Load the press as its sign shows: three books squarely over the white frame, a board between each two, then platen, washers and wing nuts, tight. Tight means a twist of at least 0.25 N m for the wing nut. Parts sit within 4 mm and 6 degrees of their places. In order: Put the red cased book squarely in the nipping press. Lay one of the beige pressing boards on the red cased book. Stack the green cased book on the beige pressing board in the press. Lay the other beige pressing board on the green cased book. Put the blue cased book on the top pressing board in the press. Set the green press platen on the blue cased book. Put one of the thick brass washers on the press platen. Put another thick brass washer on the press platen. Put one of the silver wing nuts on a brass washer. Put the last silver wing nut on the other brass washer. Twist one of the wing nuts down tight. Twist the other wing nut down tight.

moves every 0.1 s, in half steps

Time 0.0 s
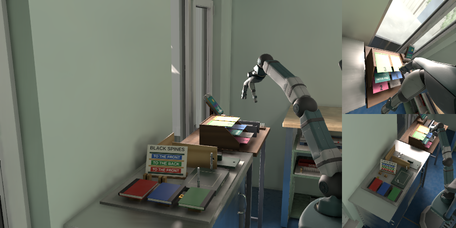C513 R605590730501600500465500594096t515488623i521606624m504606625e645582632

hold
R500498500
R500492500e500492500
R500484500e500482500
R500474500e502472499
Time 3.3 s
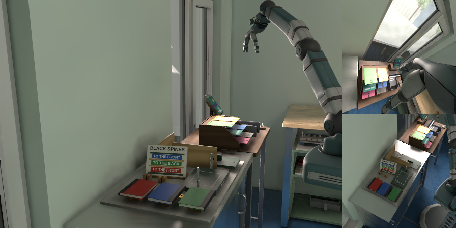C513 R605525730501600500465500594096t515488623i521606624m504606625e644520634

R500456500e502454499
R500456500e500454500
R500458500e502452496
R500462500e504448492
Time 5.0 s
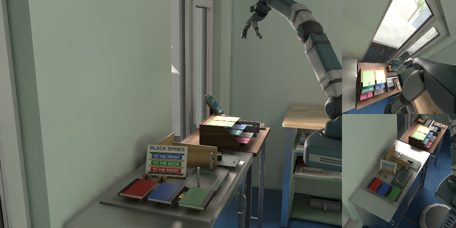C513 R605512730501600500465500594096t516465608i521629609m504627611e645504632

hold
hold
Rt500500499i500500499m500501499 B500500501
Rt501500499 B501500505
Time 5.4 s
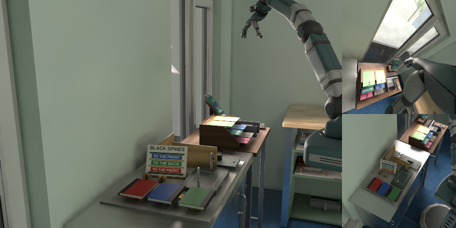C513 R604512730501600500465500594096t514464607i521630607m504630609e645504632

B502500512
B503500520
B504500527
R499500498 B506500533
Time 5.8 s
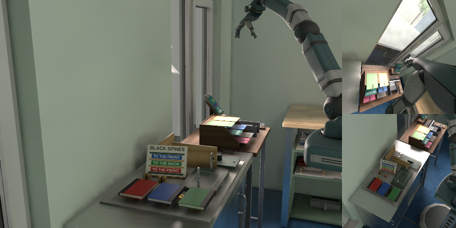C513 R594512726500600500459500591096t515464606i521630607m504630608e641504631

B507500539
R497500499 B508500546
B509500552
R499498498 B510501558
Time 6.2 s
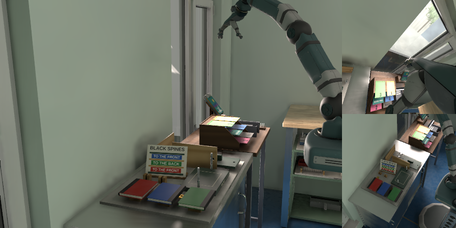C513 R572512716500600500447500585096t515464606i521630607m504630608e632504628

B510501562
B511501567
B512501571
R499500498 B513501576
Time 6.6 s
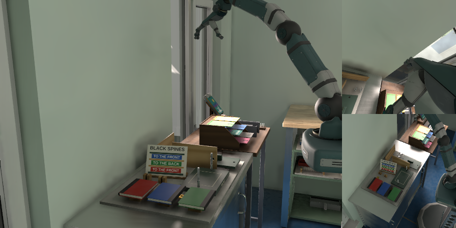C513 R542512695500600500432500573096t515464606i521630607m504630608e619504621

B513501579
B514501582
B515501585
B515501587
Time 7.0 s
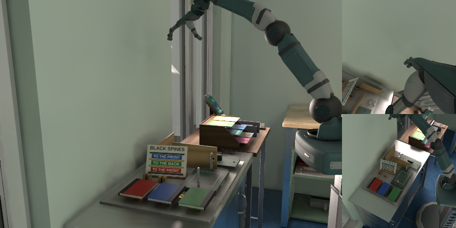C513 R513512663500600500416500555096t515464606i521630607m504630608e605504610

B515501588
B515501590
R500498498 B515501590
B515502590
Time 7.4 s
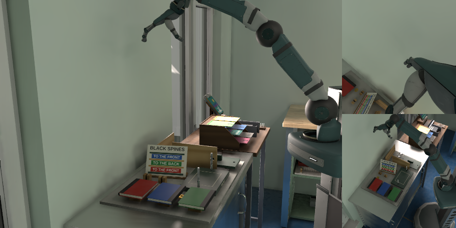C513 R490512622500600500405500531096t515464606i521630607m504630608e593504594

B515502589
B515502587
B514501585
B514501582
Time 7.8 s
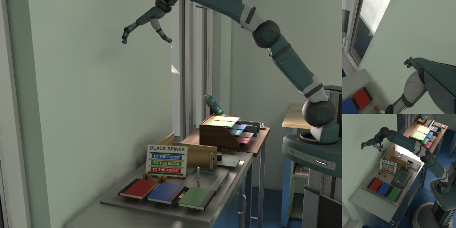C513 R479512578500600500400500507096t515464606i521630607m504630608e586504576

B514501581
B513501578
B512501574
R502500501 B512501568
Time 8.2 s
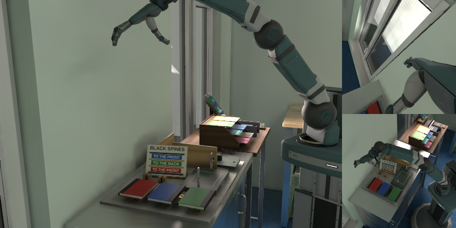C513 R479512538500600500401500485096t515464606i521630607m504630608e583504559

B511501564
B510501559
B509501554
R501498501 B508501548
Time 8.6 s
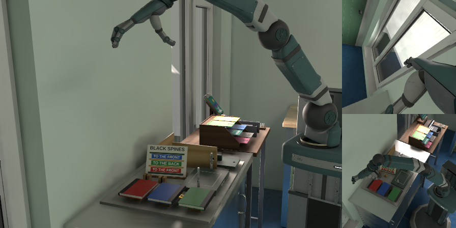C513 R485512508500600500405500469096t515464606i521630607m504630608e584504545

B507501541
B506501535
B505501529
R500500500 B503501522
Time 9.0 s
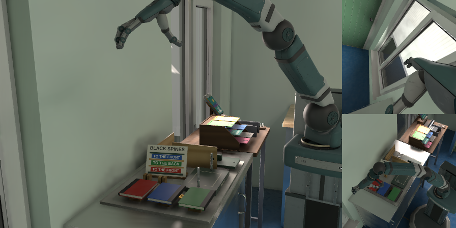C513 R490512491500600500408500460096t515464606i521630607m504630608e586504538

R499500503 B502501515
B501501509
hold
hold
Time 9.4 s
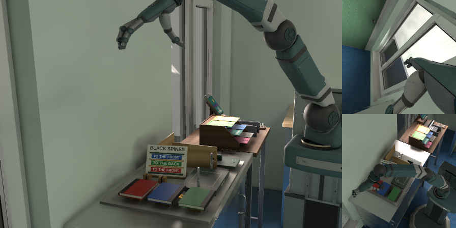C513 R492512488500600500409500458096t515464606i521630607m504630608e587504536

hold
B500500500
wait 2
E494501
E475506
E446512
E413520
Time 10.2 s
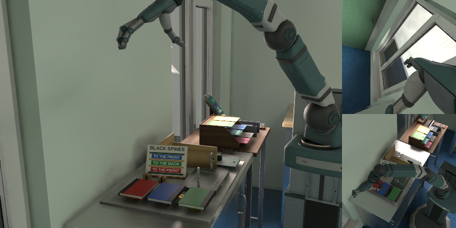C513 R492512488500600500409500458096t515464606i521630607m504630608e587504536

E383526
E359532
E342535
E335537
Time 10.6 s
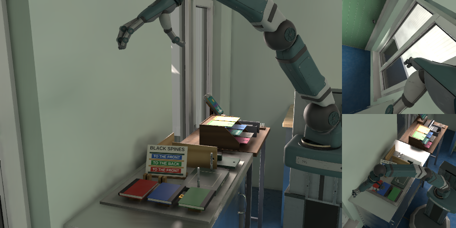C513 R492512488500600500409500458096t515464606i521630607m504630608e587504536

E338536
E352534
E373529
E402522
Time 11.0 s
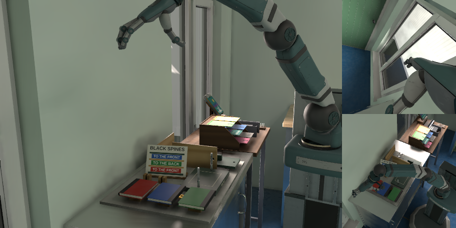C513 R492512488500600500409500458096t515464606i521630607m504630608e587504536

E437514
hold
hold
hold
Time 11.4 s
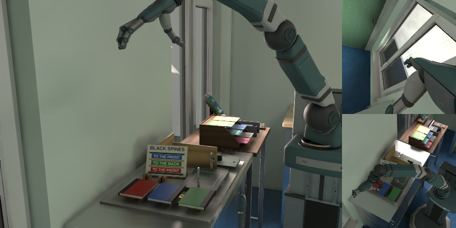C513 R492512488500600500409500458096t515464606i521630607m504630608e587504536

hold
hold
hold
R495516512500502500500t500502502i500498502m500497502
R488532526500506500500t500509509i500488510m500488510
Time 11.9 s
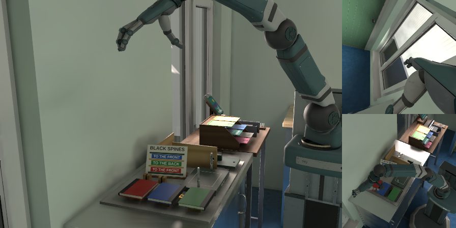C513 R491514489500600501409500459096t515464607i521629608m504629609e587503536

R483552542497510499500t500512510m500488510
R478568554497514499500t500511508i500487509m500488509
R472580561498516501500t500509505i500489507m500489507
R471584566498516501500i500495504m500494504
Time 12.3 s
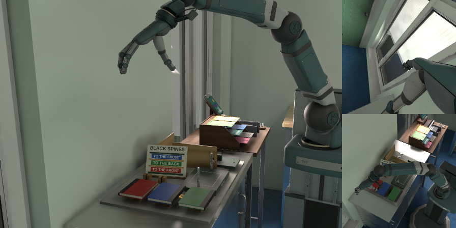C513 R486528500500600499405500468096t515477617i521614619m504614621e593499542

R471584568498516501500i500496503m500495503
R471584568498516501500t500503502i500497502
R471584566498516501500t500503502i500498501m500499500
R471586568497516499500t500504501i500492503m500496501
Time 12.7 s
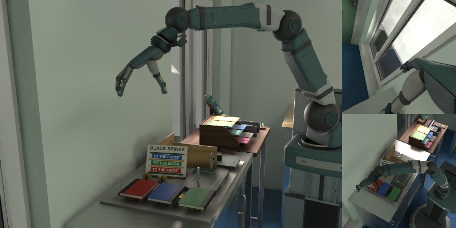C513 R480546513500600497402499479096t515482620i521611622m504611622e594497546

R472586570497516499500t500495497i500499500m500500501
R474584569498516501500t500502500i500499500m500501500
R477584570498516501500t500514504i500493502m500497500
R477586570498516501500t500529507i499484504m500491501
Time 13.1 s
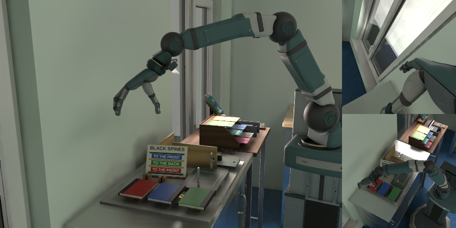C513 R475563527499600495400499491096t515488622i521605623m504609623e591498549

R478586572498516501500t501538504i499476504m500487501
R480584571498516501500t500490498i500509498m500504500
R483584573498516501500
R486584574498516501500i501519495
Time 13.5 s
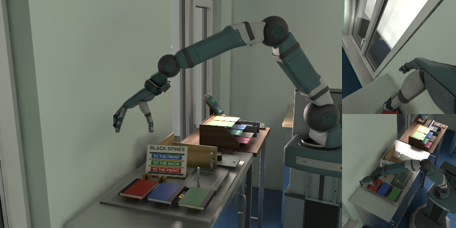C513 R471581541498600494400499502096t515490623i521608623m504609624e586501553

R488586573498516501500
R488586573498516501500i500501499
R490584574498516501500
R491584576498516501500
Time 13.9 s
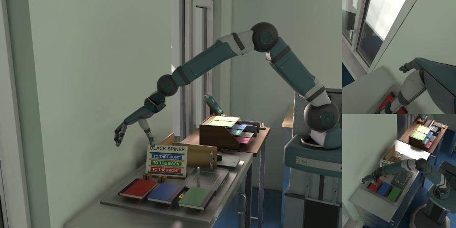C513 R469598556497600492401499513096t515484621i521606624m504611623e579506557

R493584575498516501500
R495584574498516501500
R495584574499516503500
R495584574499516503500
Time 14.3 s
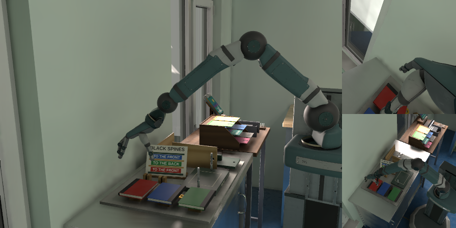C513 R467616570496599491403498524096t515483621i521606624m504611623e571513563

R495584574499516503500
R495582574498514501500
R495578570498514501500
R495572561498512501500
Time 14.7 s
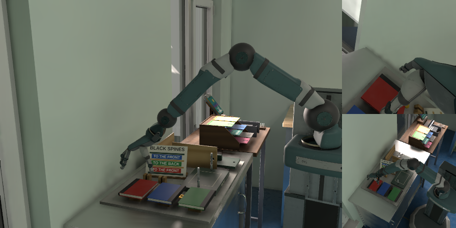C513 R466632585494599490406498534096t515483621i521606624m504611623e564523569

R497558539499508503500
R499544521
R501524506
R501508502500500500500
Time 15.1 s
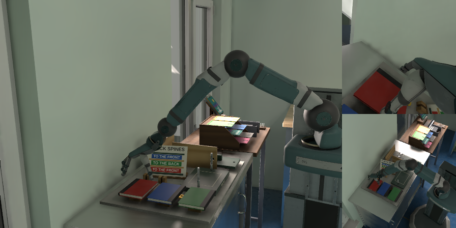C513 R466640588493599490407497537096t515483621i521606624m504611623e560529572

hold
hold
hold
R506520499
R511540499
